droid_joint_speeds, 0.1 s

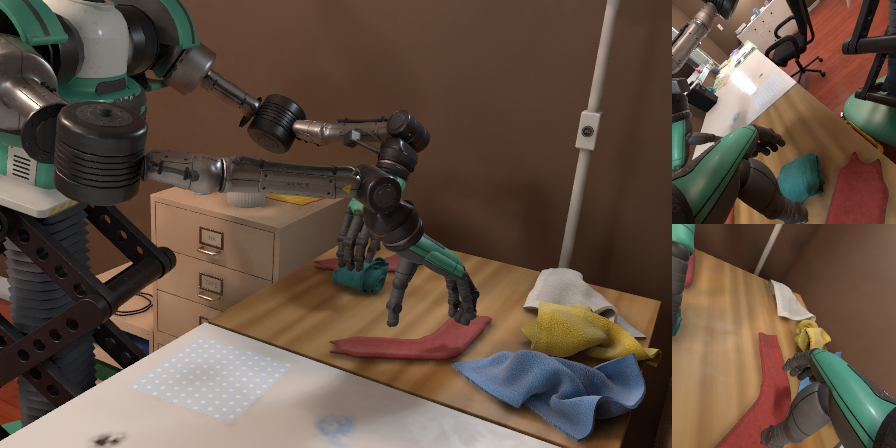R joints 84 32 -83 68 76 -46 1, 671 -114 231, 0 -1 -100, 82 58 0, 84, tips 15 -3 124, 21 96 126, 4 96 125, -12 97 122, -27 96 107. L joints 62 21 -45 72 83 -91 -73, 538 61 241, 0 0 -100, 31 95 0, 87, tips 15 4 124, 21 -98 125, 4 -98 125, -12 -98 122, -28 -99 105. Torso joints 201. Base. Camera 748 -1022 670, -22 92 -33, 97 25 7

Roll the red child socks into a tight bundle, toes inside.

[-0.08, -0.02, 0.00, -0.04, -0.03, 0.07, -0.01, 0.12, 0.000, 0.000, 0.000, 0.000, 0.000, 0.000, 0.000, 0.000, 0.000, 0.000, 0.000, 0.000, 0.000, 0.000, 0.000, -0.06, -0.03, -0.02, -0.09, -0.04, 0.07, -0.10, 0.11, 0.000, 0.000, 0.000, 0.000, 0.000, 0.000, 0.000, 0.000, 0.000, 0.000, 0.000, 0.000, -0.001, 0.013, -0.004, 0.000, 0.000, 0.000, 0.00]
